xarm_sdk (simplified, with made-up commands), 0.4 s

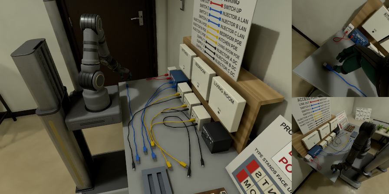R 233 314 819, 0 14 -99, 100 -1 0, 20, tips 13 23 105, 20 56 105, 5 55 105. Base. Camera 226 -839 1455, 10 81 -58, 98 -17 -7
arm.set_servo_cartesian([233.3, 313.7, 819.0, -179.9, -8.0, 89.3])
arm.set_gripper_position(211)
arm.move_thumb(13.1, 22.7, 104.5)
arm.move_index(20.0, 55.5, 105.3)
arm.move_middle(5.4, 55.0, 104.9)
base.move(0.0, 0.0, 0.0)

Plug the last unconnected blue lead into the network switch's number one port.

arm.set_servo_cartesian([233.6, 314.3, 807.4, -179.9, -8.1, 89.3])
arm.set_gripper_position(239)
arm.move_thumb(13.1, 22.3, 104.1)
arm.move_index(20.0, 57.5, 105.3)
arm.move_middle(5.4, 57.0, 104.9)
